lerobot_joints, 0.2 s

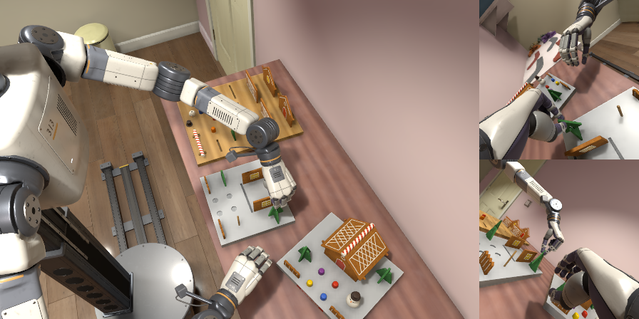R joints -3 51 -26 95 -27 25 67, 490 -228 111, 46 49 -74, 52 53 67, 30, tips 15 24 124, 21 69 126, 4 69 125, -12 70 122, -27 72 109. L joints 54 10 -68 63 77 -52 -40, 586 -72 112, 1 -6 -100, -21 98 -6, 0, tips 15 -38 124, 16 -54 126, 6 -44 67, -10 -41 59, -22 -41 54. Torso joints 889. Base. Camera 463 -589 1070, 4 59 -81, 98 -16 -7
{"right_j1.pos": -3.3, "right_j2.pos": 50.9, "right_j3.pos": -26.4, "right_j4.pos": 95.0, "right_j5.pos": -27.1, "right_j6.pos": 25.0, "right_j7.pos": 66.6, "right_grip.pos": 31, "right_thumb_x.pos": 15.0, "right_thumb_y.pos": 24.1, "right_thumb_z.pos": 124.1, "right_index_x.pos": 21.0, "right_index_y.pos": 69.4, "right_index_z.pos": 125.5, "right_middle_x.pos": 4.1, "right_middle_y.pos": 68.9, "right_middle_z.pos": 125.4, "right_ring_x.pos": -12.4, "right_ring_y.pos": 69.7, "right_ring_z.pos": 121.7, "right_little_x.pos": -27.5, "right_little_y.pos": 72.0, "right_little_z.pos": 109.2, "left_j1.pos": 54.0, "left_j2.pos": 10.1, "left_j3.pos": -67.6, "left_j4.pos": 62.9, "left_j5.pos": 76.8, "left_j6.pos": -52.4, "left_j7.pos": -40.3, "left_grip.pos": 0, "left_thumb_x.pos": 14.9, "left_thumb_y.pos": -38.1, "left_thumb_z.pos": 124.2, "left_index_x.pos": 16.2, "left_index_y.pos": -54.1, "left_index_z.pos": 125.8, "left_middle_x.pos": 6.2, "left_middle_y.pos": -43.7, "left_middle_z.pos": 66.9, "left_ring_x.pos": -10.4, "left_ring_y.pos": -41.4, "left_ring_z.pos": 58.9, "left_little_x.pos": -21.6, "left_little_y.pos": -40.6, "left_little_z.pos": 53.7, "t1.pos": 889.2, "forward.pos": 0.0, "left.pos": 0.0, "turn_left.pos": 0.0}

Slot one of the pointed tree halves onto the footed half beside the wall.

{"right_j1.pos": -3.3, "right_j2.pos": 50.9, "right_j3.pos": -26.4, "right_j4.pos": 95.0, "right_j5.pos": -27.1, "right_j6.pos": 25.1, "right_j7.pos": 66.6, "right_grip.pos": 31, "right_thumb_x.pos": 15.1, "right_thumb_y.pos": 23.6, "right_thumb_z.pos": 124.5, "right_index_x.pos": 21.0, "right_index_y.pos": 68.8, "right_index_z.pos": 125.7, "right_middle_x.pos": 4.1, "right_middle_y.pos": 68.9, "right_middle_z.pos": 125.4, "right_ring_x.pos": -12.5, "right_ring_y.pos": 70.2, "right_ring_z.pos": 121.8, "right_little_x.pos": -27.4, "right_little_y.pos": 72.2, "right_little_z.pos": 109.2, "left_j1.pos": 53.5, "left_j2.pos": 9.7, "left_j3.pos": -67.6, "left_j4.pos": 62.1, "left_j5.pos": 76.7, "left_j6.pos": -51.9, "left_j7.pos": -41.1, "left_grip.pos": 0, "left_thumb_x.pos": 15.9, "left_thumb_y.pos": -45.0, "left_thumb_z.pos": 122.3, "left_index_x.pos": 17.1, "left_index_y.pos": -46.4, "left_index_z.pos": 123.2, "left_middle_x.pos": 6.1, "left_middle_y.pos": -43.6, "left_middle_z.pos": 66.7, "left_ring_x.pos": -10.6, "left_ring_y.pos": -41.6, "left_ring_z.pos": 58.5, "left_little_x.pos": -21.2, "left_little_y.pos": -40.6, "left_little_z.pos": 53.8, "t1.pos": 889.2, "forward.pos": 0.1, "left.pos": -0.2, "turn_left.pos": 0.0}
